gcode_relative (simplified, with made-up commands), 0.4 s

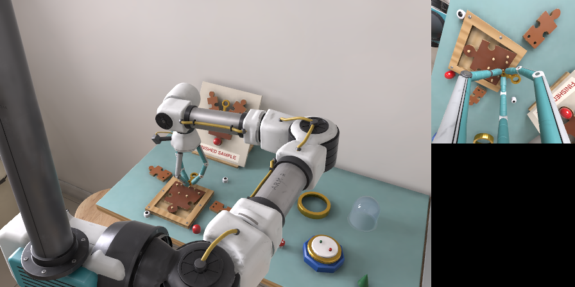R 543 40 863, 0 0 -100, 99 -12 0, 10, tips 0 -10 199, 10 6 199, -11 7 199. Camera -223 -326 1671, 74 27 -62, 33 -94 -1

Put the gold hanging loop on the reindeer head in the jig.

G91 G1 X0.0 Y0.0 Z0.0 A0.0 B0.0 C0.0 S0.0
M100 (index) -1.3 0.7 0.7
M100 (middle) -0.3 -1.9 0.0
